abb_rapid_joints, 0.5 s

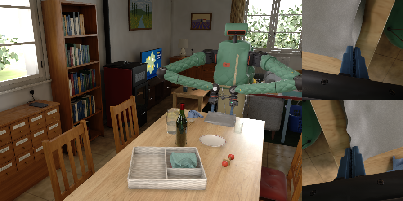R joints 75 41 -109 137 53 -81 12, 465 -85 41, 13 0 -99, 99 0 13, 2. L joints 79 40 -113 136 53 -78 14, 466 81 40, 14 0 -99, -99 0 -14, 2. Torso joints 702. Base. Camera 2655 320 811, -87 -40 -30, -42 91 0
T_ROB_R: MoveAbsJ [75.4,40.8,-109.0,136.7,53.1,-81.2,11.9], vmax, fine, tool0;
T_ROB_R: g_MoveTo 1.9;
T_ROB_L: MoveAbsJ [78.7,39.5,-112.6,136.5,53.4,-78.5,13.7], vmax, fine, tool0;
T_ROB_L: g_MoveTo 2.1;
Set_torso [701.9];
Set_base [0.0,0.0,0.0];

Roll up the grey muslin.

T_ROB_R: MoveAbsJ [74.1,40.7,-109.6,136.7,52.8,-80.9,12.3], vmax, fine, tool0;
T_ROB_R: g_MoveTo 5.1;
T_ROB_L: MoveAbsJ [77.5,39.3,-113.1,136.4,53.5,-78.4,13.9], vmax, fine, tool0;
T_ROB_L: g_MoveTo 0.0;
